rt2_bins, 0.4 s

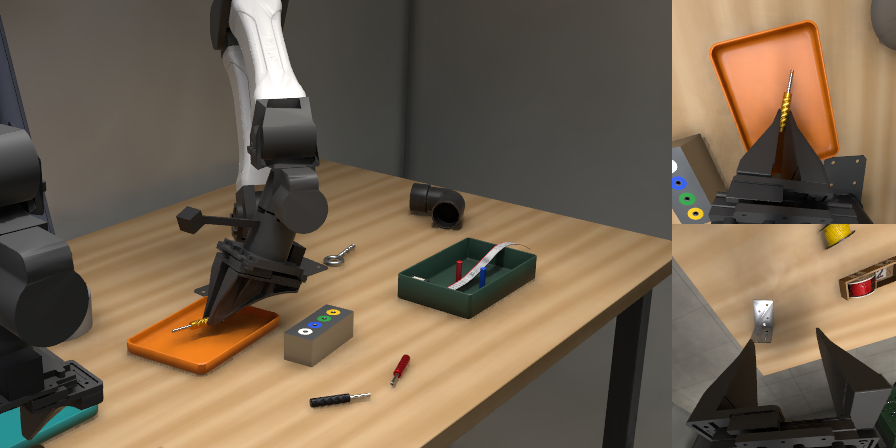R 399 -297 127, -2 2 -100, 5 100 2, 75. L 158 131 30, -9 -37 -92, -98 19 2, 9. Camera 1163 -657 607, -67 67 -34, 70 71 2

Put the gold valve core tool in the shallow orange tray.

0 128 128 128 128 128 128 0 128 128 126 126 129 128 255
